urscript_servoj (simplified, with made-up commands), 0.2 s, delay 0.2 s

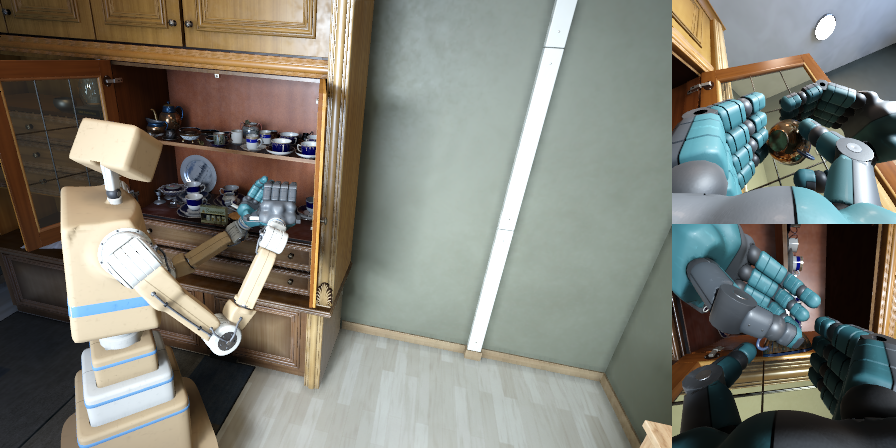R joints 36 5 119 -117 59 155, 596 22 1084, 49 86 14, -6 -13 99, 82, tips 0 -55 180, 43 53 183, 14 53 183, -14 53 183, -43 53 183. L joints 21 4 105 141 -43 -42, 574 66 1095, 34 -53 78, -51 -80 -32, 46, tips 0 35 179, 43 -36 183, 14 -36 183, -14 -36 183, -43 -36 183. Torso joints 345. Camera 13 -1235 1618, 50 76 -41, 85 -53 6
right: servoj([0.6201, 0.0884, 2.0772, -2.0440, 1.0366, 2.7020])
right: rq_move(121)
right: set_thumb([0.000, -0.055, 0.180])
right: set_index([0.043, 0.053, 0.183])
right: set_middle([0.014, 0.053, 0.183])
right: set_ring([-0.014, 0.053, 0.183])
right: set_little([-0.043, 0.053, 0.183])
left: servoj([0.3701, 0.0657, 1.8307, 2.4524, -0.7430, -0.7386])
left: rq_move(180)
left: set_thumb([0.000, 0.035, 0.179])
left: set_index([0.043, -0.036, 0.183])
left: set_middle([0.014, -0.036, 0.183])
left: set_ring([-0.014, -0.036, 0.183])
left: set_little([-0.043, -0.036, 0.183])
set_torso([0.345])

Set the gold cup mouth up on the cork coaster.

right: servoj([0.6459, 0.0487, 2.0462, -2.0748, 1.0460, 2.6885])
right: rq_move(126)
right: set_thumb([0.000, -0.054, 0.180])
right: set_index([0.043, 0.052, 0.183])
right: set_middle([0.014, 0.052, 0.183])
right: set_ring([-0.014, 0.052, 0.183])
right: set_little([-0.043, 0.052, 0.183])
left: servoj([0.3706, 0.0658, 1.8311, 2.4512, -0.7431, -0.7376])
left: rq_move(204)
left: set_thumb([0.000, 0.029, 0.178])
left: set_index([0.043, -0.034, 0.183])
left: set_middle([0.014, -0.034, 0.183])
left: set_ring([-0.014, -0.034, 0.183])
left: set_little([-0.043, -0.034, 0.183])
